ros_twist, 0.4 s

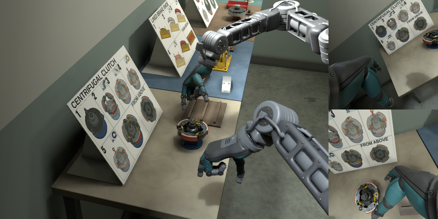R 473 -297 114, -2 76 -65, 64 -49 -59, 65, tips 15 -8 124, 15 101 125, 6 43 74, -10 41 66. L 469 118 159, 0 0 -100, -95 30 0, 56, tips 15 2 124, 15 -95 126, 6 -43 74, -10 -40 66. Base. Camera 656 793 802, -6 -84 -55, -100 7 1

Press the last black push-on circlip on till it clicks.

right_twist: {linear: {x: -0.029, y: 0.030, z: 0.002}, angular: {x: -0.64, y: -0.50, z: 0.55}}
right_gripper: {position: 0.065}
right_thumb: {thumb_x: 0.000, thumb_y: 0.000, thumb_z: 0.000}
right_index: {index_x: 0.000, index_y: 0.000, index_z: 0.000}
right_middle: {middle_x: 0.000, middle_y: 0.000, middle_z: 0.000}
right_ring: {ring_x: 0.000, ring_y: 0.000, ring_z: 0.000}
left_twist: {linear: {x: 0.000, y: 0.000, z: 0.000}, angular: {x: 0.00, y: 0.00, z: 0.00}}
left_gripper: {position: 0.056}
left_thumb: {thumb_x: 0.000, thumb_y: 0.000, thumb_z: 0.000}
left_index: {index_x: 0.000, index_y: 0.000, index_z: 0.000}
left_middle: {middle_x: 0.000, middle_y: 0.000, middle_z: 0.000}
left_ring: {ring_x: 0.000, ring_y: 0.000, ring_z: 0.000}
cmd_vel: {linear: {x: 0.000, y: 0.000}, angular: {z: 0.000}}
